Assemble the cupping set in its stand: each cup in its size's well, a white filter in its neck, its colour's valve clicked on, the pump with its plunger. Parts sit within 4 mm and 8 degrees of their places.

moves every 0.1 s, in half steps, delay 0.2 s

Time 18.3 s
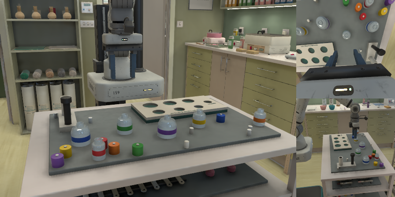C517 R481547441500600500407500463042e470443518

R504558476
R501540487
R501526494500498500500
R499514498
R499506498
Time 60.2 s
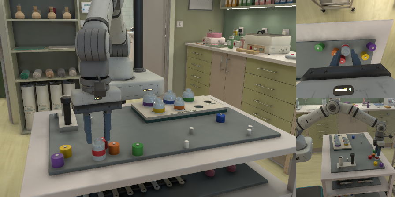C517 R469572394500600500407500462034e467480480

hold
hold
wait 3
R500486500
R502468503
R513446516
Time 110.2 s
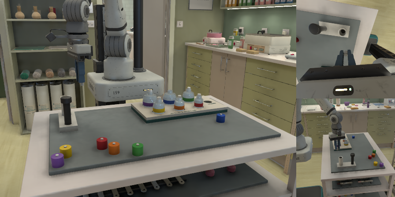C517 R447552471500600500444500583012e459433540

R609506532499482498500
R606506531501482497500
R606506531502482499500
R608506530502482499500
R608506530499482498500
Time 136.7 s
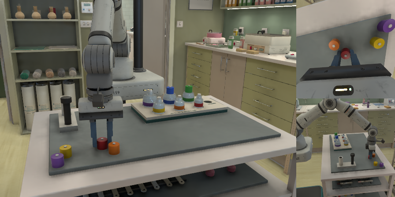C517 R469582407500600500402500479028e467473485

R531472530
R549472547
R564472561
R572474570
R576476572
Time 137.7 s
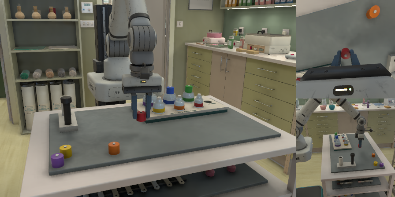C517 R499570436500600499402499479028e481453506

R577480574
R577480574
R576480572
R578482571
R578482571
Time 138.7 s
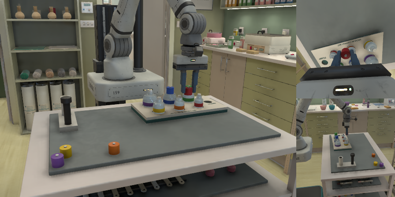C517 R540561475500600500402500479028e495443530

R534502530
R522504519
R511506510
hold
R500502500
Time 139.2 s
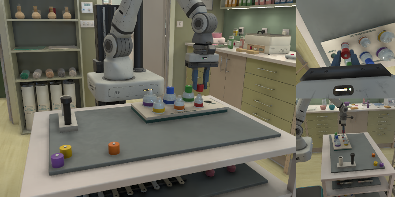C517 R549561483500600500402500479028e499443533

hold
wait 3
R498506501
R498512501
R498514501
R500514500
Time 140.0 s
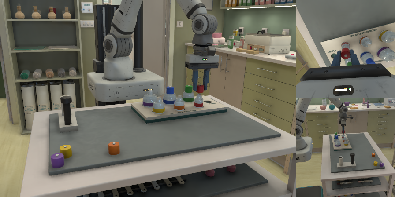C517 R549563483500600500402500479028e499443532

R500514500
R500514500
R500516500
R498516501
R498516501
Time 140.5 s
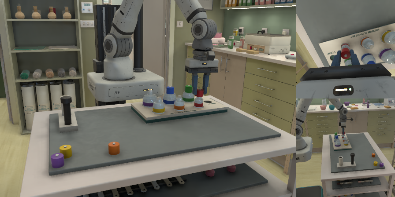C517 R549567483500600500402500479028e501445531

R500516500
R500516500
R500522500
R500524500
hold
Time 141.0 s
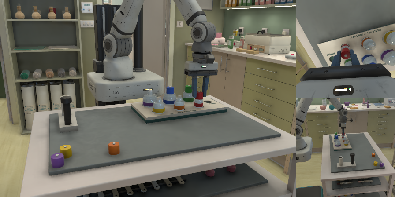C517 R549569483500600500402500479028e502445530

hold
R500512500
R500502500500500500514
hold
R500500500
hold
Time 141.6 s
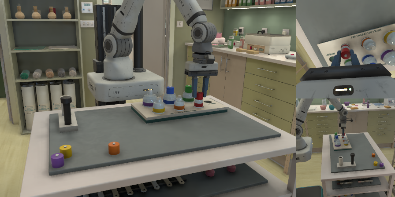C517 R549569483500600500402500479036e502446530

hold
hold
R500486500
R500470500
R494452494
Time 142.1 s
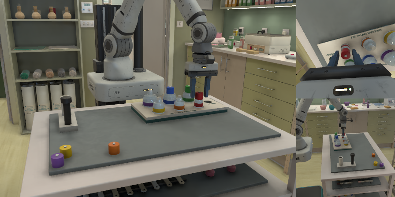C517 R549568483500600500402500479042e501445530

R485446484
R465462458
R448484438500502500500
R435504426
R431512421
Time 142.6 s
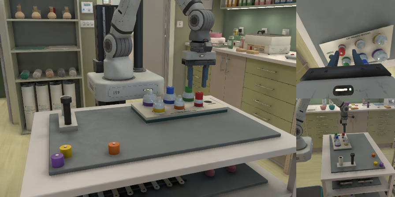C517 R542558475501600500402501480042e495442531

R430516419
R430516419
R430514419
R429514420
R430516422500502500500
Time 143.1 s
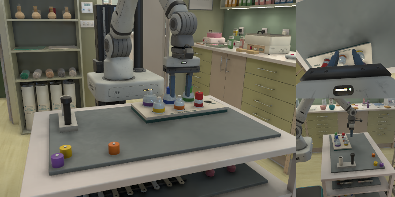C517 R523562454501600500402501480042e489446519

R431516421
R430516419
R430516419
R429516420
R430516419498502501500
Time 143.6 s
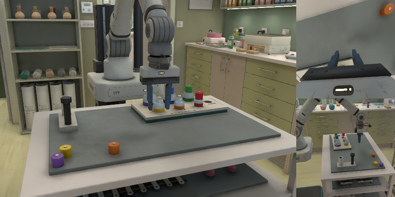C517 R505566432501600501402501481042e483454505

R431516421
R431516421
R431516421
R434520424
R449530440
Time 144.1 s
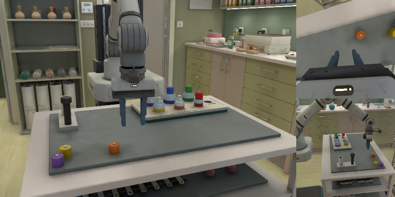C517 R486570411500600500402500482042e475466491

R465538461
R482534480
R492526491498502501500
R499514498
R502506499
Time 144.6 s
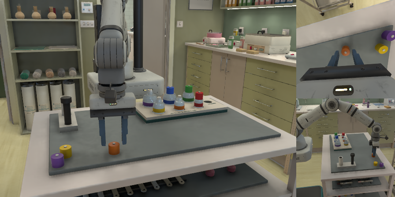C517 R478579401500600500402500482042e471477483

hold
hold
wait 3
R500504500
R501510502
R501512502
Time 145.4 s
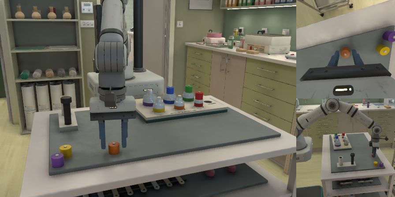C517 R478579401500600500402500483042e471477483

R500510500500500500478
R498506501
hold
R500500500
hold
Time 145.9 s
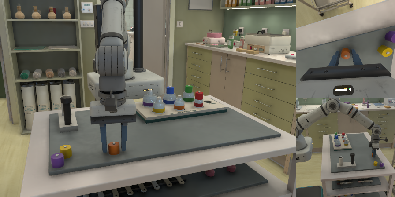C517 R478582401500600500402500483029e471478482

hold
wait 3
R504490507
R511478517
R525470539
R540468558
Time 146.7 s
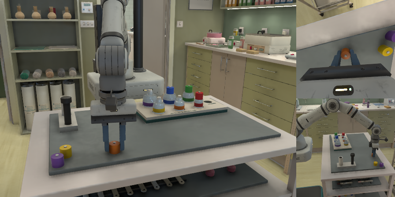C517 R479580402500600500402500483028e472476483

R552468576
R559468586
R561472589
R561474589
R561474589
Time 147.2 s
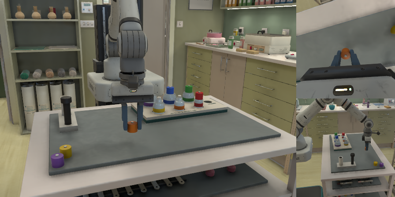C517 R493572422500600499402500483028e478460497

R562474591502500499500
R562476591
R561476589
R561476589
R561476589
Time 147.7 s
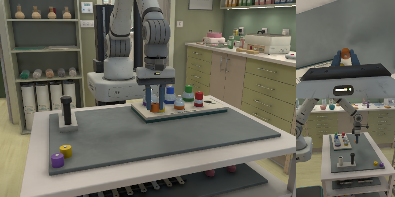C517 R509566446500600499402500483028e484448513

R562480588
R561482587
R552488576
R540492562
R529500541
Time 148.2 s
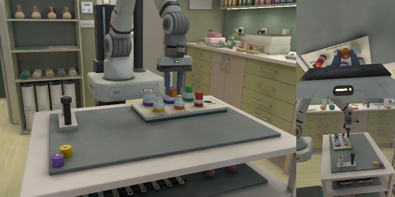C517 R525561469500600499401500483028e488441528

R519504526
R509506513
R503504505
hold
hold
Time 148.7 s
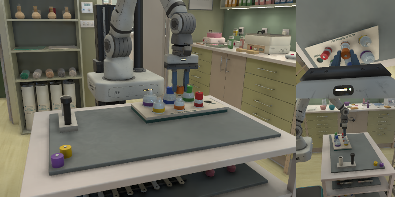C517 R529562475500600500401500483028e489440531

hold
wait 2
R500504500
R500510500
R500514500
R500514500
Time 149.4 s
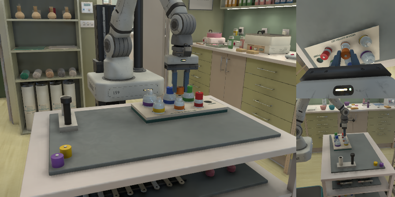C517 R529563475500600500401500483028e490441530

R500514500
R500514500
R500516500
R500516500
R500516500
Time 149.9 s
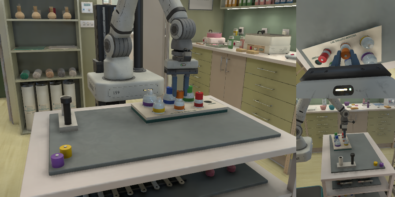C517 R529567475500600500401500483028e491442528

R500514500
R500516500
R500522500
hold
hold
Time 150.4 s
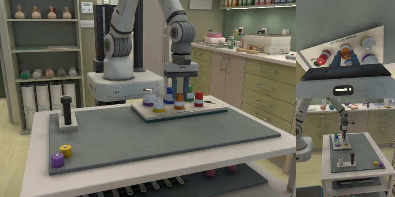C517 R529569475501600500401501483028e492443527

R498512501
R498504501500500500514
R498502501
hold
hold
hold
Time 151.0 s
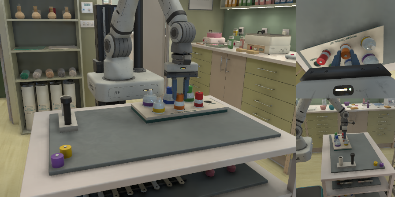C517 R529569475501600500402501483034e492443527

R500498500
hold
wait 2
R500486500
R499470498
R493448493
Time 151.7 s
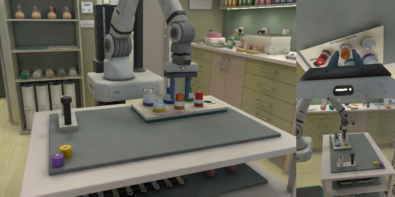C517 R529569475501600500401500483042e492442528

R481436482
R458446458
R436468439
R425492425
R421506423
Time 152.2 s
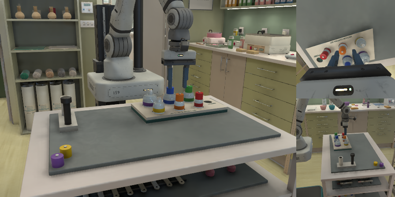C517 R523556469501600499402501483042e485439531

R419514424
R418516422
R418516422
R421516423
R421516423
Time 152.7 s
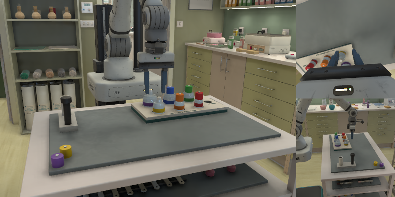C517 R502558448501600500402501483042e478444518

R420516421
R418516422
R419516424
R421514423
R421514423
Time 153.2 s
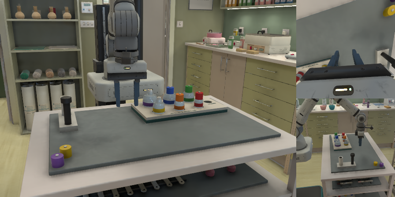C517 R480562427501600500402501483042e470453503

R421516423
R419518424
R422526424
R427536428
R442546445
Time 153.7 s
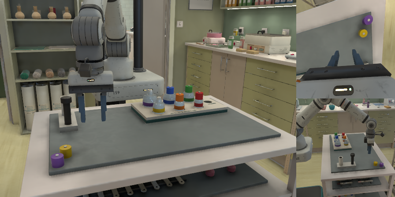C517 R459566407500600500402500483042e460468489

R462550463
R481542482
R492532491
R496518498
R500508500
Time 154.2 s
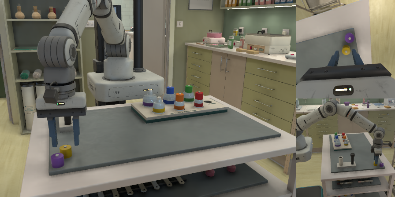C517 R448578396500600500402500483042e456481480

hold
R501500502
hold
hold
hold
R500504500
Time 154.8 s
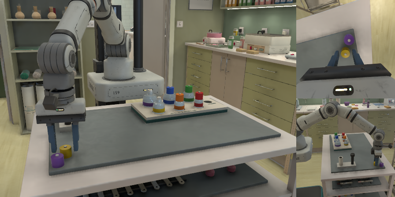C517 R448579396500600499402500483042e456482480

R500508500
R500510500
R501508502500500500478
R501506502
R500504500
hold
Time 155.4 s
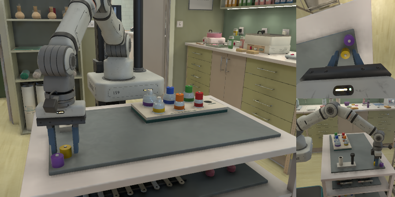C517 R448581396500600500402500483036e456483479

hold
hold
R500502500500500500492
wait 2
R504490507
R513480516
R533468536
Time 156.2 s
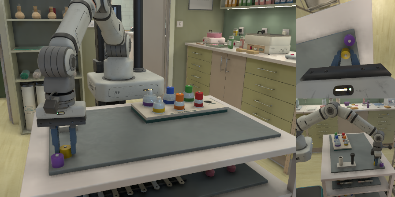C517 R448582396500600500402500483028e456482480

R550466558
R564466573
R570468581
R575470585
R575472585
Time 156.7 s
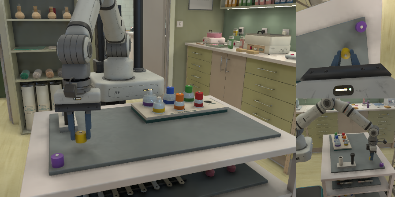C517 R459574409500600499402500483028e463466491

R575474585
R574474583
R575474585
R575476585503500501500
R575476585
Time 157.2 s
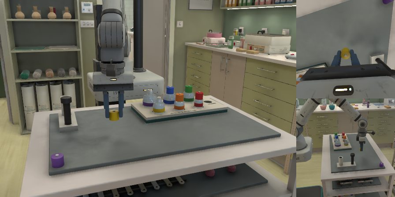C517 R479567432500600499402500483028e472451507

R574476583
R572478584
R571480583
R564486573
R554490560
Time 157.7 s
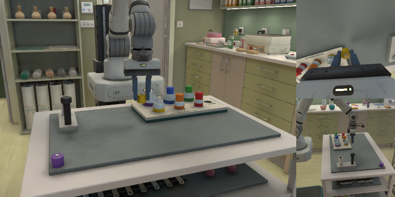C517 R499561454500600500401500483028e478441523

R537498543
R523504528
R513506513
R505504504
R501502502
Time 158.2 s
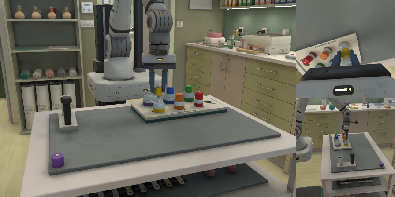C517 R510560467500600500401500483028e481439529

hold
R500500500
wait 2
R500504500
R501510502
R501514502
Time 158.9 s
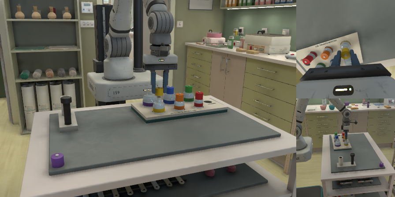C517 R510561467500600500402500483028e481439529

R500514500
R500514500
R500516500
R500516500
R500514500
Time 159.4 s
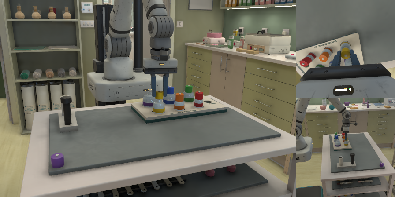C517 R510565467500600500402500483028e483441526

R500514500
R500516500
R500516500
R498520501
R498522501
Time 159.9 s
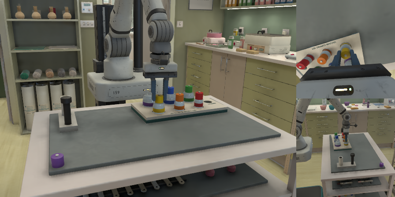C517 R510568467500600500402500483028e484442525

R500520500
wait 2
R500510500
R500502500501500502514
hold
R500500500500500500500
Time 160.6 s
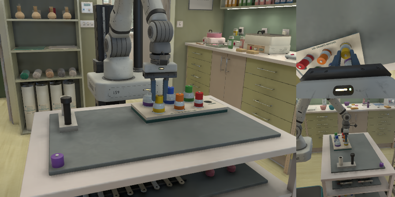C517 R510568467500600500402500483028e483442525

hold
hold
R498500501
hold
R500500500
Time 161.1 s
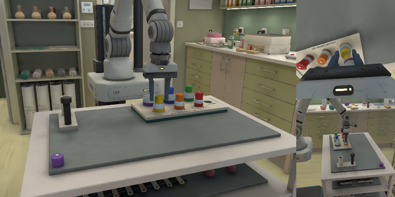C517 R510568467500600500402500483042e483442525

hold
R500498500
R500486500
R499470498
R490452488
R479442471497500499500
R458454446
R441472424
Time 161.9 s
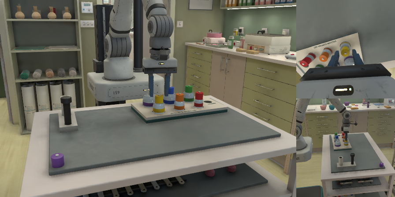C517 R509560465500600500402500483042e480439529

R432490411
R430500407497500499500
R429506410
R429510410
R429514410498500501500
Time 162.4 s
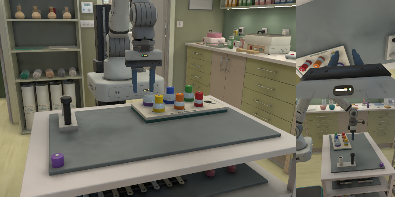C517 R493555444501600498402501483042e474444517

R430516412
R430514412496500501500
R430514412
R430516412
R431518409
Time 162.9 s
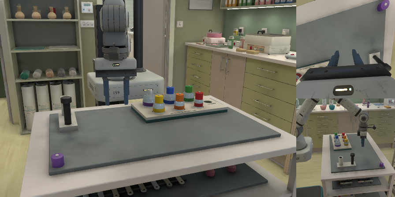C517 R474559421501600497402500483042e467455501

R432522411497502499500
R431526413
R434536417496500501500
R439546421
R452554438
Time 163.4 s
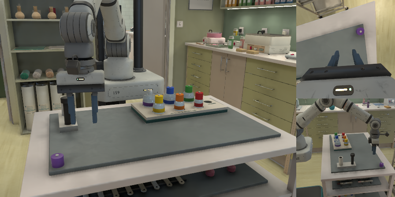C517 R456564397501600496401501483042e459474484

R467556457497500499500
R483546478
R492532491
R499518498498500501500
R500508500
